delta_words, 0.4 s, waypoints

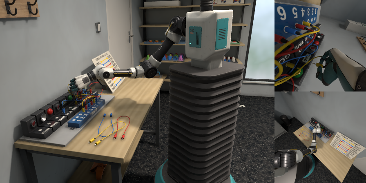R -426 438 1275, -88 43 20, -22 0 -98, 1, tips 18 35 107, 19 56 108, 6 45 62, -10 43 55, -22 42 50. Base. Camera 1307, -1 34 94, 100 3 0

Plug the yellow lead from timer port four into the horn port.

R right 1 away 3 tipaway 0 close 1t501510496i501491495m500500500r500501500l501499501 B508508498
